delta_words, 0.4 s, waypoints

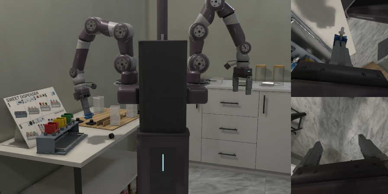R 500 293 1689, 0 100 0, -37 0 93, 94. L -322 408 1737, 25 94 -23, 53 -33 -78, 2. Base. Camera 592, 0 19 98, 100 1 0

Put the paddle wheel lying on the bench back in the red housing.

R right 0 L left 74 up 45 near 42 tipaway 9 cw 23 tipleft 5 close 2 B500500500
